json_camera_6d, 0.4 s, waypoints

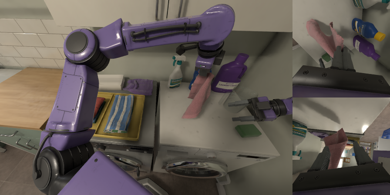R 418 69 505, -80 20 56, -10 89 -45, 63. L 242 -107 443, 35 35 87, 44 -88 18, 4. Base. Head 32 46. Camera 573, 0 -69 -72
{"right": {"position": [0.418, 0.069, 0.505], "rotation": [0.586, 0.416, 0.695, -0.096, 0.887, -0.451], "gripper": 0.063}, "left": {"position": [0.242, -0.107, 0.443], "rotation": [-0.829, -0.316, 0.461, 0.435, -0.883, 0.177], "gripper": 0.004}, "base": [0.000, 0.000, 0.000], "head": [0.559, 0.804]}

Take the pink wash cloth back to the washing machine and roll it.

{"right": {"position": [0.422, 0.071, 0.504], "rotation": [0.667, 0.403, 0.627, -0.095, 0.881, -0.464], "gripper": 0.063}, "left": {"position": [0.227, -0.117, 0.450], "rotation": [-0.650, -0.576, 0.497, 0.704, -0.702, 0.108], "gripper": 0.000}, "base": [0.000, 0.000, -0.001], "head": [0.559, 0.804]}
